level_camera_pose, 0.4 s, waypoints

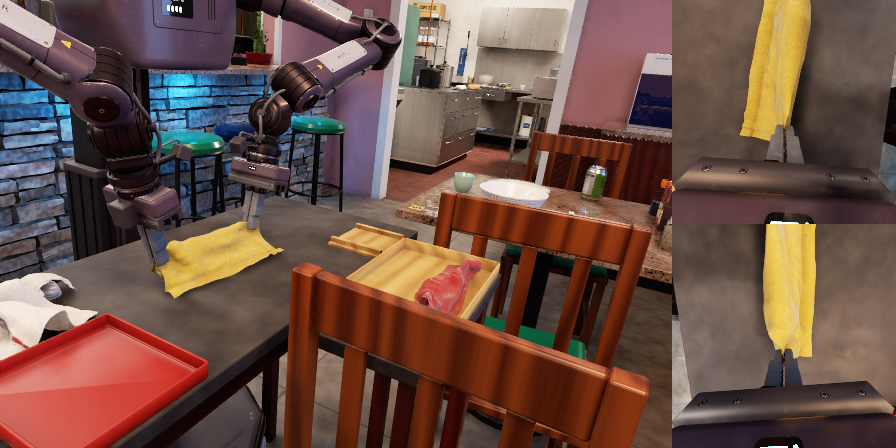R -257 323 712, 13 97 22, 86 0 -51, 3. L -144 325 902, -13 97 -22, -86 0 51, 2. Base. Camera 379, 3 33 94, 100 -8 0
R436581428513597522586500449003 L464581476487597478414500551002 B500500500

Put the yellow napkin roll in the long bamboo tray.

R436579428513597522586500449003 L464580475487597478414499551003
